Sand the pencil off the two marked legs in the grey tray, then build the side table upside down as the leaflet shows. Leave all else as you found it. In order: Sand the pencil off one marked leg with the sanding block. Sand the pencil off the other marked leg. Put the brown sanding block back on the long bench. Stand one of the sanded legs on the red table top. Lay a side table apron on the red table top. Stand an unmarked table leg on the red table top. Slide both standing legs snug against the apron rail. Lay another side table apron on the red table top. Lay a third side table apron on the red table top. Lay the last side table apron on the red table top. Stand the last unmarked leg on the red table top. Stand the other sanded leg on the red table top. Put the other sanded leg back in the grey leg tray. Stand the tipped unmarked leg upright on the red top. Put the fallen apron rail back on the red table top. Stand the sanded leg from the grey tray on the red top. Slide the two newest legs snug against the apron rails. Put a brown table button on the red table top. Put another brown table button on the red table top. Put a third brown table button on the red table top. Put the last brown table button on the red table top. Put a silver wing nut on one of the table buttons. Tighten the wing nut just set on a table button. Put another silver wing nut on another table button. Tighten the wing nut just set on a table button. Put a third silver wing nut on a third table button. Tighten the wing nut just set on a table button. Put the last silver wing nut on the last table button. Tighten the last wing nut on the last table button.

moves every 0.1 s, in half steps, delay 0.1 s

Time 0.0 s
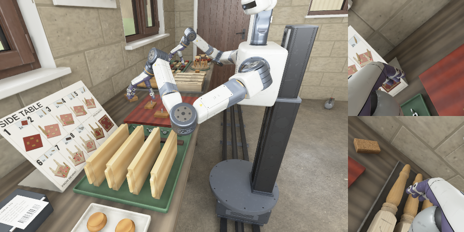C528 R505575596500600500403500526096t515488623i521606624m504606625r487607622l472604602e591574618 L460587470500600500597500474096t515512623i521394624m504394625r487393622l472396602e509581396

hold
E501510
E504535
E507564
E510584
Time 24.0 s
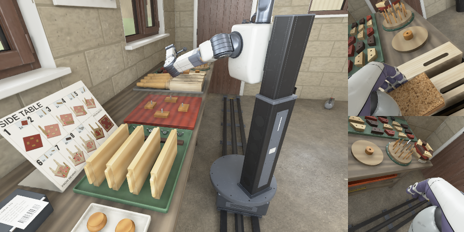C528 R641554651500600500460500592096t515488623i521606624m504606625r487607622l472604602e712552598 L521600640527596493476500403056t515490624i521419625m504420625r488421622l472423609e502567540

L501534508
L500538500
L500534500
L498522499
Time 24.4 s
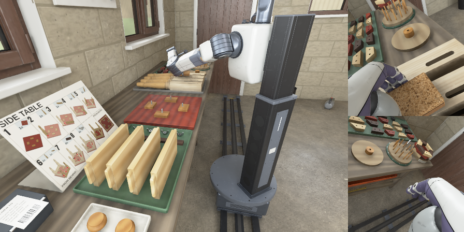C528 R641554651500600500460500592096t515488623i521606624m504606625r487607622l472604602e712552598 L521606643526596493477499403056t515490624i521419625m504420625r488421622l472423609e505568543

hold
L498506499
Lt501456488l499503500
hold
L483506502
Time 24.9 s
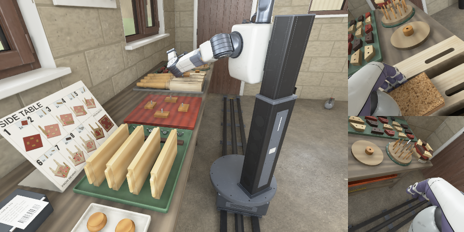C528 R641554651500600500460500592096t515488623i521606624m504606625r487607622l472604602e712552598 L521608643526596494477500403056t515490624i521419625m505420625r488421622l472423609e506569543

L454508510l500501500
L436510514
L443510512
L471512505
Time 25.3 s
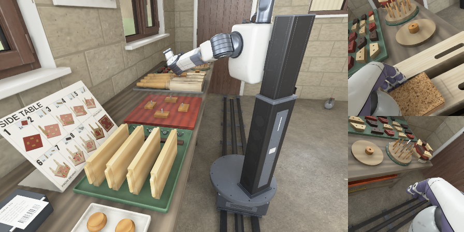C528 R641554651500600500460500592096t515488623i521606624m504606625r487607622l472604602e712552598 L513608645526596494477500403056t516490624i521419625m505420625r488421622l472423609e507567545

L500512497
L530512490
L558512484
L576514480
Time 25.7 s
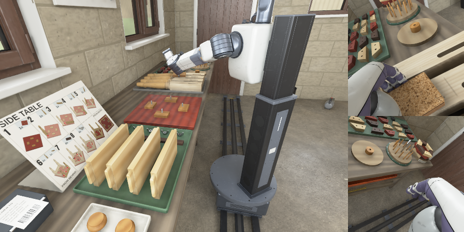C528 R641554651500600500460500592096t515488623i521606624m504606625r487607622l472604602e712552598 L514608645525597494477500403056t516490624i521419625m505420625r488421622l472423609e507566545

L583514478
L576514480
L558514484
hold
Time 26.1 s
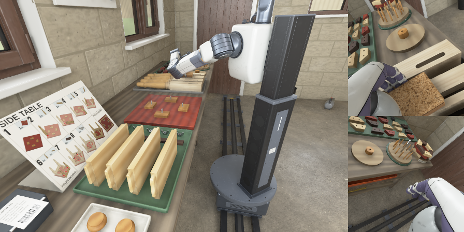C528 R641554651500600500460500592096t515488623i521606624m504606625r487607622l472604602e712552598 L528608642525597494477500403056t515490624i521419625m505420625r488421622l472423609e506572541

L498514499
L468514506
L440514512
L421514517
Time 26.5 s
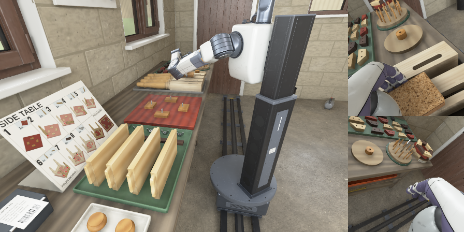C528 R642554651500600500460500592096t515488623i521606624m504606625r487607622l472604602e712552598 L528608642525597494476500403056t516490624i521419625m505420625r488422622l472423609e506572541

L413514519
L422514516
L440514512
hold
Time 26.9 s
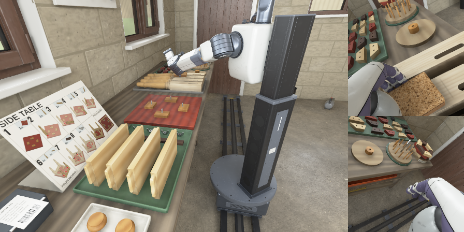C528 R641554651500600500460500592096t515488623i521606624m504606625r487607622l472604602e712552598 L514608645526596494476500403056t516490624i521419625m505420625r488422621l472423609e507567545

L497514498
L529514489l501502500
L556514483
L577514479
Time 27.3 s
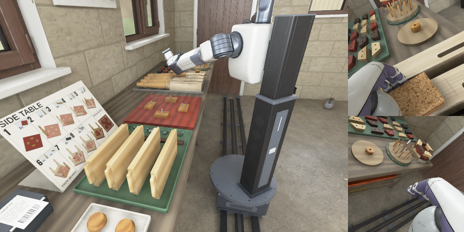C528 R641554651500600500460500592096t515488623i521606624m504606625r487607622l472604602e712552598 L514609645525597494477500403056t516490624i521419625m505420625r488422621l472423609e507566546

L585514477
L576514480
L558514484
hold
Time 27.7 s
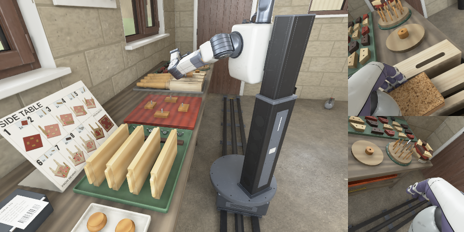C528 R641554651500600500460500592096t515488623i521606624m504606625r487607622l472604602e712552598 L529608642525597494477500403056t516490624i521419625m505420625r488422621l472423609e506572541

L498514499
L470514507
L440514512
L421514517
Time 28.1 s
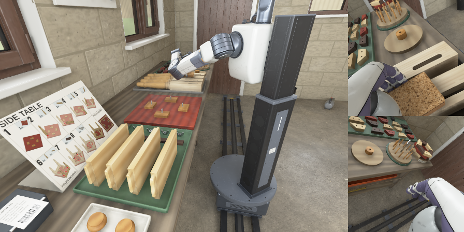C528 R642554651500600500460500592096t515488623i521606624m504606625r487607622l472604602e712552598 L528609642525597494476500403056t516490624i521419625m505420625r488422621l473423609e507573541

L413514519
L422514516
L441514510
hold
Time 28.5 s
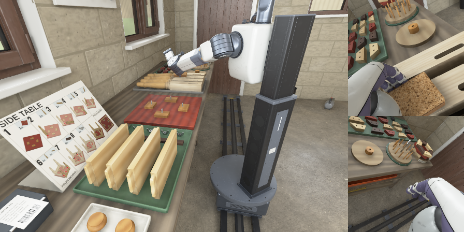C528 R641554651500600500460500592096t515488623i521606624m504606625r487607622l472604602e712552598 L514609645526596494476500403056t516490625i521419625m505420625r488422621l473423609e507567545

L497514498
L527514491
L555514484
L579514480
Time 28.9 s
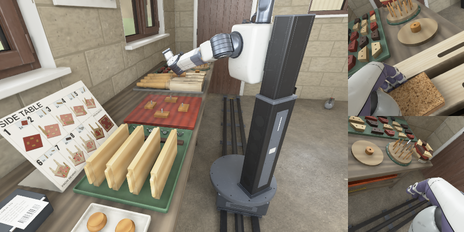C528 R641554651500600500460500592096t515488623i521606624m504606625r487607622l472604602e712552598 L514609645525597494477500403056t516490624i521419625m505420625r488422621l472423609e507567546

L585514477
L576514480
L558514484
hold
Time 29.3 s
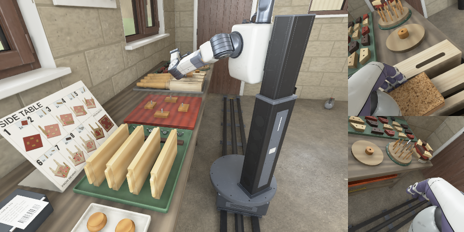C528 R641554651500600500460500592096t515488623i521606624m504606625r487607622l472604602e712552598 L528608642525597494477500403056t516490624i521419625m505420625r488422621l472423609e507573541

L501514498
L468514506
L440514512
L437514512
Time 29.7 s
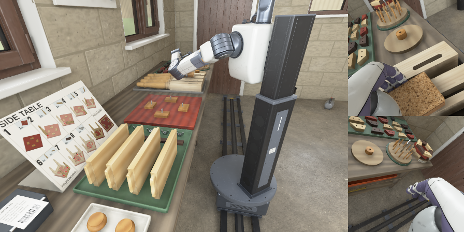C528 R642554651500600500460500592096t515488623i521606624m504606625r487607622l472604602e712552598 L528609642525597494477500403056t516490624i521419625m505420625r488422621l473423609e507573541

L460514507
hold
hold
hold
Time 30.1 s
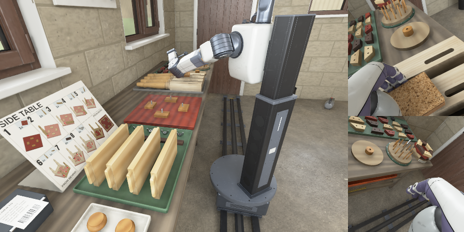C528 R641554651500600500460500592096t515488623i521606624m504606625r487607622l472604602e712552598 L521609644526596494477500403056t516490624i521419625m505420625r488422621l473423609e507571543

L491480498499496502500
L476460495496492502500
L449444491494480501500
L423448481490470503500
L407454476489462501500
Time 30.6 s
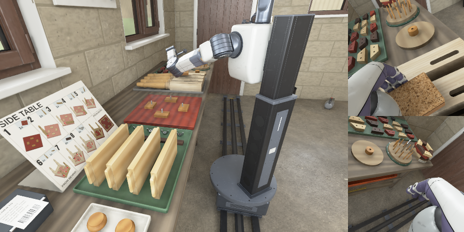C528 R641554651500600500460500592096t515488623i521606624m504606625r487607622l472604602e712553598 L517603643525597493482498402056t516490624i521419625m505420625r488422621l473423609e504568542

L404462474489460501500
L407468474489460501500
L411470472490460503500
L413472469492460501500
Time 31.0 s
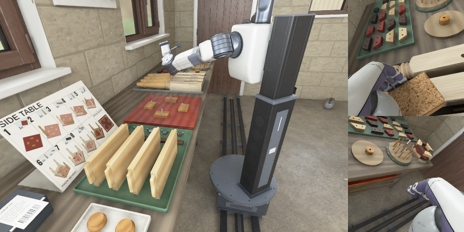C528 R641554651500600500460500592096t515488623i521606624m504606625r487607622l472604602e712552598 L499595638526596493508491401056t516490624i521419625m505420625r488422621l473423609e498563538

L413474466492460501500
L416478465493460500500
L420480463493460500500e474480472
L421482462493460500500e475480470
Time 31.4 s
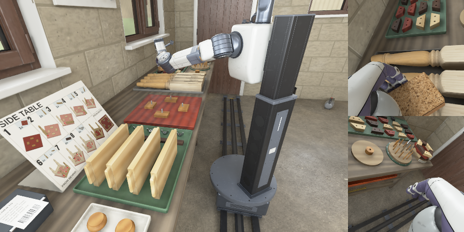C528 R641554651500600500460500592096t515488623i521606624m504606625r487607622l472604602e712552598 L482590632527596495534485407056t516490624i521419625m505420625r488422621l473423609e493560533

L425484460494460501500
L426488458494458501500
L430490456494458501500
L431492455494458501500t501456488m500513497l499502501
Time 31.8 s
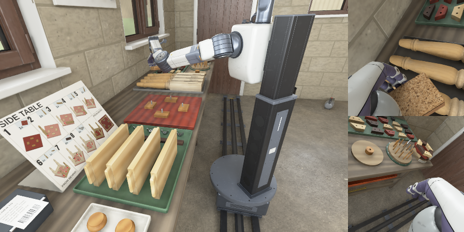C528 R641554651500600500460500592096t515488623i521606624m504606625r487607622l472604602e712552598 L468587624528596499558482421056t516490624i521419625m505420625r488422621l473423609e488557528

L436494456496460502500
L435498453497460500500
L440502454497460500500
L441504452497460500500l501501500
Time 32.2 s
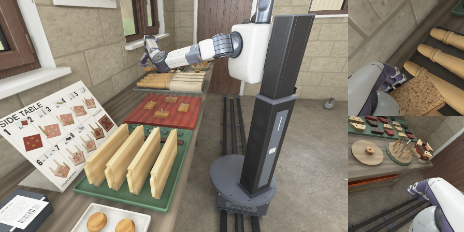C528 R641554651500600500460500592096t515488623i521606624m504606625r487607622l472604602e712552598 L455586616528596504578480440056t516490625i521419625m504420625r488422621l472424610e485556522

L444506452498458503500
L446510449498458503500
L449514448499460504500e487500467
L450516447499460504500e488502466
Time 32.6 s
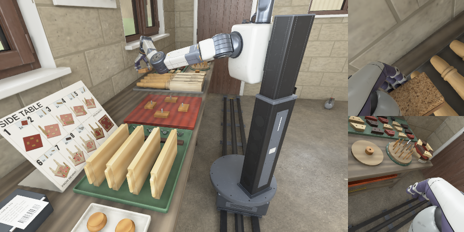C528 R641554651500600500460500592096t515488623i521606624m504606625r487607622l472604602e712552598 L443587606525596510591480464056t516490624i521419625m504420625r488422621l472423610e483556517

L453518446499460504500e490502467
L457524447499460504500
L459526445501460506500
L463532444500460507500
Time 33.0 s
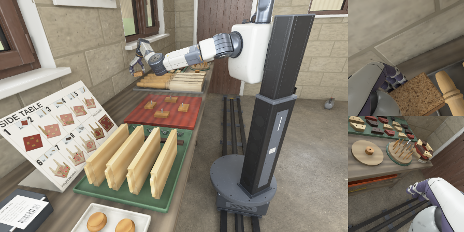C528 R641554651500600500460500592096t515488623i521606624m504606625r487607622l472604602e712552598 L434590596518597516598483490056t516490625i521419625m504420625r488422621l472423610e481557510

L464532442501460508500
L467538442501458508500
L471542440501460508500
L475548440501460511500
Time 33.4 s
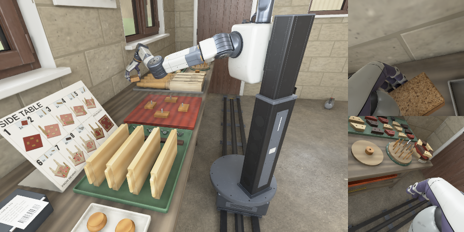C528 R641554651500600500460500592096t515488623i521606624m504606625r487607622l472604602e712552598 L426597585508598520598488517056t516490624i521419625m504420625r488422621l472423610e480560504

L479554439500462513500
L485560438502462514500
L488564437502464514500
L492556448501470511500e502516474
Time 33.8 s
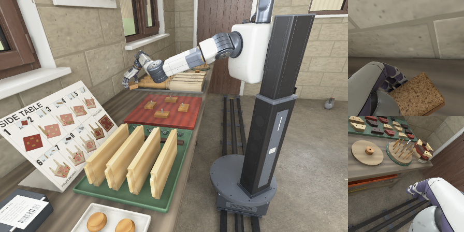C528 R641554651500600500460500592096t515488623i521606624m504606625r487607622l472604602e712552598 L422607574495597522591495542056t516490624i521419625m504420625r488422621l472423610e480564497

L495542464501478508500e502510484
L497522480499488504500e500504493
hold
hold
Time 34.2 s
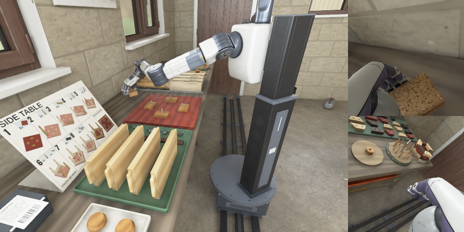C528 R641554651500600500460500592096t515488623i521606624m504606625r487607622l472604602e712552598 L420616566485597521583500556056t516490624i521419625m504420625r488422621l472423610e481566493

hold
hold
L500516503
L500532503502500501500
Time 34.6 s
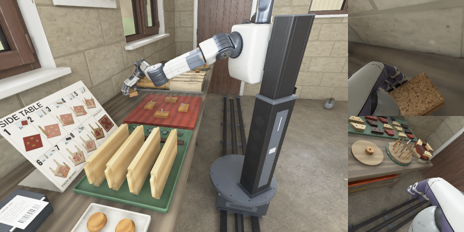C528 R641554651500600500460500592096t515488623i521606624m504606625r487607622l472604602e712553598 L420616565485597521583501556056t516490624i521419625m504420625r488422621l472423610e481566493

L500540503
L500534503
L502528501501500498500
L500520500
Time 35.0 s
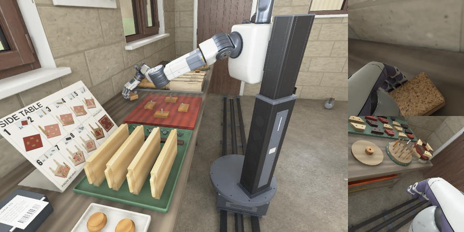C528 R641554651500600500460500592096t515488623i521606624m504606625r487607622l472604602e712553598 L420623566485597521583500556056t516490624i521419625m504420625r488422621l472423610e482569494

L500510500
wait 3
L500500500t500477497i500512499m500507499r500503500l500501500
Lt500499500i500501500m500501500r500501500l500500501
Lt500502500i500498500m500498500r500498500l500498500
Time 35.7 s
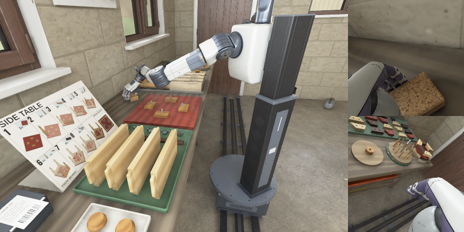C528 R641554651500600500460500592096t515488623i521606624m504606625r487607622l472604602e712553598 L420625566486597522583500556057t516491625i521418626m504420626r488421622l472423610e483570494

Lt500504500i500496500m500496500r500496500l500496500
Lt500509499i500489500m500489500r500490500l500488499
Lt499510499i500487500m500487500r500487500l500487498
Lt499505500i500493500m500492500
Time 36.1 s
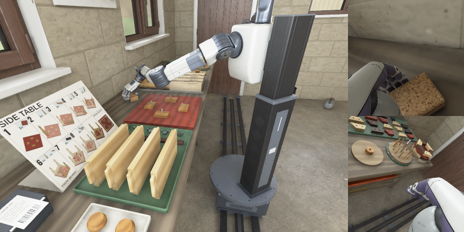C528 R641554651500600500460500592096t515488623i521606624m504606625r487607622l472604602e712553598 L420625566486597522583500556071t516498624i521411626m504412626r488415622l472414610e483570494

Lt499500500i500500499l501496499
Li500502500r500499500
Lt500498500i500501500
Ll500498499
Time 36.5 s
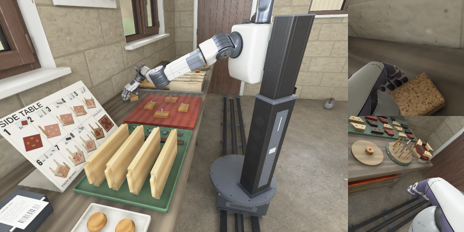C528 R641554651500600500460500592096t515488623i521606624m504606625r487607622l472604602e712553598 L420625566486597522583500556078t515500624i521407625m504407626r488407622l473408608e483570494

hold
hold
L500474500
L502446501500502500500t500498501r500501500l499498499
L502426501500512500500t500493501i500502500m500501500
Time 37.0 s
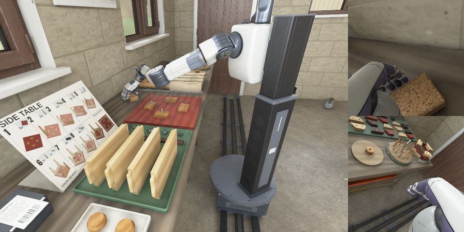C528 R641554651500600500460500592096t515488623i521606624m504606625r487607622l472604602e712553598 L420622566486597522583500556077t515499624i521407626m504407626r488407622l473409608e482569494

L506430502501526498500t500499500i500499500m500500499
L509446505502536497500t500495500i500502500m500501500l499497499
L513464510502540497500t500502500i500501500m500501500
L518480516502540497500t500502500i500501500e491474465
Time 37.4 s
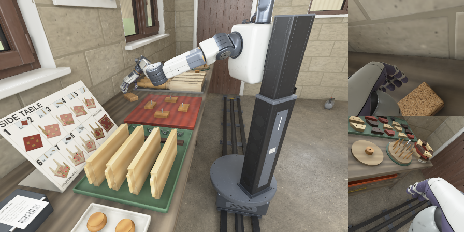C528 R641554651500600500460500592096t515488623i521606624m504606625r487607622l472604602e712553598 L422610567491596525591499541072t515495625i521408626m504408625r488408622l473409609e480564488

L524486521504540495500
L529490525504540495500
L531494529504542495500
L534496534502542497500
